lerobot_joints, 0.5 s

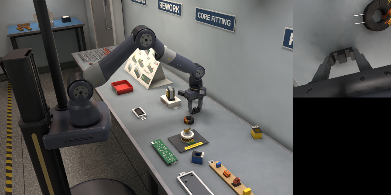R joints -6 63 59 0 57 78, 638 64 24, 0 0 -100, -95 -32 0, 54. Torso joints 529. Base. Camera 199 -1130 771, 13 87 -47, 98 -17 -6
{"j1.pos": -6.3, "j2.pos": 63.3, "j3.pos": 59.2, "j4.pos": 0.0, "j5.pos": 57.1, "j6.pos": 77.8, "grip.pos": 49, "t1.pos": 528.8, "forward.pos": 0.0, "left.pos": 0.0, "turn_left.pos": 0.0}

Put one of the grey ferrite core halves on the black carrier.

{"j1.pos": -6.6, "j2.pos": 57.2, "j3.pos": 62.8, "j4.pos": 0.1, "j5.pos": 59.6, "j6.pos": 71.9, "grip.pos": 40, "t1.pos": 528.8, "forward.pos": 0.0, "left.pos": 0.2, "turn_left.pos": 0.0}
